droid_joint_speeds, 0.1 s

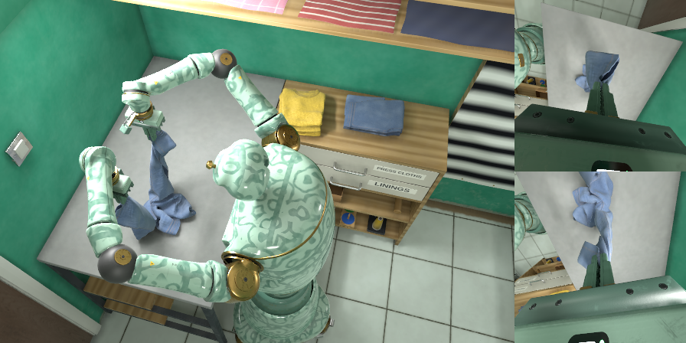R joints 137 29 -110 87 -95 113 -76, 500 -159 377, 1 0 -100, 100 1 1, 3. L joints 131 20 -102 82 159 -116 9, 496 87 371, 0 0 -100, 100 0 0, 3. Torso joints 306. Base. Camera -107 565 1501, 17 -51 -84, -96 -28 -2

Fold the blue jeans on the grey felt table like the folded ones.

[-0.05, -0.10, -0.03, -0.22, 0.00, 0.08, -0.16, 1.00, -0.07, -0.06, 0.01, -0.20, 0.07, -0.12, -0.05, 1.00, 0.080, 0.000, 0.000, 0.00]
